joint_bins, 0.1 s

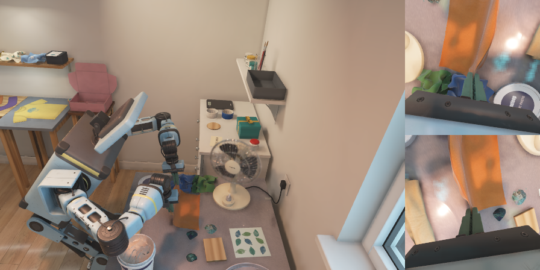R joints 129 45 -85 117 -93 81 -19, 506 -147 98, 20 19 -96, 98 0 20, 2. L joints 131 29 -88 110 -94 81 -10, 511 50 98, 20 -19 -96, -98 1 -20, 2. Torso joints 265. Base. Camera 631 -1145 1129, 0 86 -52, 100 3 6

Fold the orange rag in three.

129 128 124 128 134 127 128 7 126 128 128 127 133 129 128 8 128 128 128 128
